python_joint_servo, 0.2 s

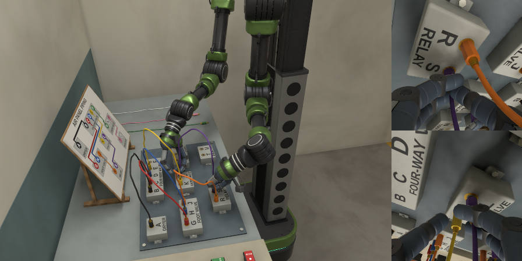R joints -52 12 79 -7 -33 -140, 426 283 80, 0 50 -87, -89 -39 -22, 12, tips 0 -18 145, 12 5 142, -12 16 146. L joints 71 -19 111 57 -79 132, 306 405 77, 34 -37 -86, 92 33 22, 0, tips 0 1 142, 12 -1 144, -12 -12 148. Torso joints 723. Base. Camera 491 1173 822, -14 -83 -54, -98 21 -6
right.servo_j([-0.911, 0.214, 1.382, -0.117, -0.575, -2.451])
right.gripper.move(0.012)
right.move_thumb(0.000, -0.018, 0.145)
right.move_index(0.012, 0.005, 0.142)
right.move_middle(-0.012, 0.016, 0.146)
left.servo_j([1.238, -0.335, 1.946, 1.002, -1.378, 2.296])
left.gripper.move(0.000)
left.move_thumb(0.000, 0.001, 0.142)
left.move_index(0.012, -0.001, 0.144)
left.move_middle(-0.012, -0.012, 0.148)
torso.move(0.723)
base.move(0.000, 0.000, 0.000)

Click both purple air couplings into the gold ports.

right.servo_j([-0.914, 0.177, 1.435, -0.116, -0.594, -2.452])
right.gripper.move(0.024)
right.move_thumb(0.000, -0.019, 0.146)
right.move_index(0.012, 0.023, 0.147)
right.move_middle(-0.012, 0.023, 0.148)
left.servo_j([1.240, -0.338, 1.948, 1.005, -1.377, 2.290])
left.move_thumb(0.000, -0.023, 0.125)
left.move_index(0.012, 0.017, 0.133)
left.move_middle(-0.012, 0.018, 0.131)
